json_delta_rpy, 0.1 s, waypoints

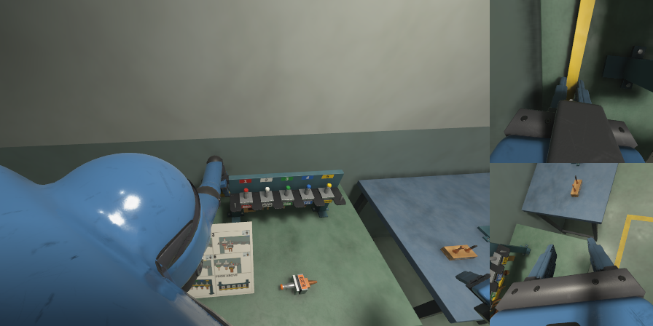R 560 -225 359, 65 -1 -76, -24 -95 -19, 61. L 493 614 34, 15 -14 -98, -71 -71 0, 20. Base. Head 46 42. Camera 89 60 870, 52 53 -67, 72 -70 0

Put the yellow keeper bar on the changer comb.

{"right": {"position": {"x": 0.0, "y": -0.2, "z": 0.7}}, "left": {"position": {"x": -19.6, "y": -12.7, "z": 59.0}, "rotation": {"roll": -4.5, "pitch": 4.2, "yaw": -3.2}, "grip": 0.00}, "base": {"forward": 0.0, "left": 0.1, "turn_left": 0.0}, "head": {"pan": -0.4, "tilt": 0.0}}
